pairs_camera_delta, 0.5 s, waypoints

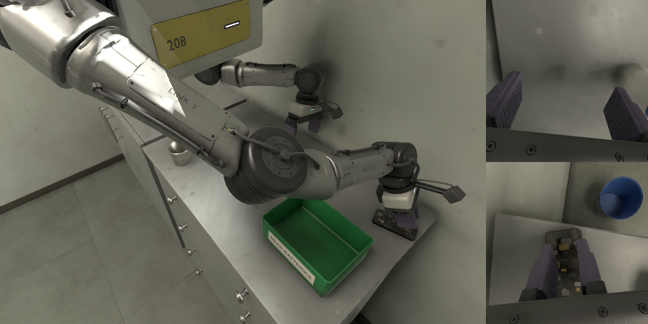R 393 133 620, 44 81 37, -56 58 -59, 24. L 191 -96 838, -1 84 55, -81 31 -49, 94. Base. Camera 591, -5 -73 -68

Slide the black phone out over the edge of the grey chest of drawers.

R: position x=-3 y=-1 z=+4 rotation rx=+0.2 ry=-0.1 rz=+0.0 | L: position x=-3 y=-2 z=+3 rotation rx=+0.2 ry=-0.1 rz=+0.1 | base forward=+0 left=+0 turn_left=+0.1
